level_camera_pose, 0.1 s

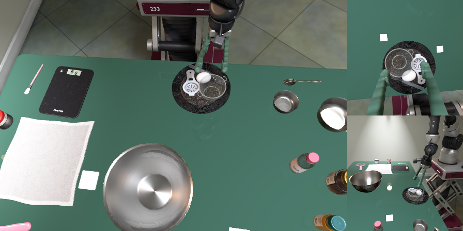R 58 673 450, -12 97 -20, -99 -13 -3, 70. Camera 1576, -9 92 39, 100 9 0
R515668363488597480401487497070

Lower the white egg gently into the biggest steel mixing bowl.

R510675368495600493401494489070
